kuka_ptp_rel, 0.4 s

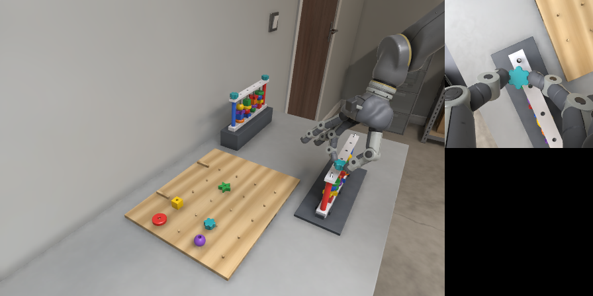R joints 58 20 27 122 8 48 -29, 481 -156 186, 21 32 -92, 84 -54 0, 24, tips 0 -25 176, 30 111 168, 0 22 178, -30 110 168. Torso joints 778. Base. Camera 469 536 595, 40 -76 -52, -88 -47 1

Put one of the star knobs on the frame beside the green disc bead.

PTP_REL {A1 -1.77, A2 0.24, A3 0.28, A4 0.07, A5 0.48, A6 -1.21, A7 2.03}
GRIP(8.5)
